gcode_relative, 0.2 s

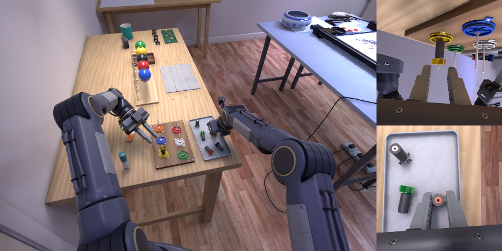R 650 199 40, 35 36 -86, 71 -71 0, 19. L 463 401 83, -14 -86 -49, 99 -16 0, 23. Camera 46 38 722, 62 30 -73, 44 -90 0

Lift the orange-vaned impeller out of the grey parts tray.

T1 G91 G1 X-0.5 Y0.0 Z0.0 A0.0 B0.0 C0.0 S0.0
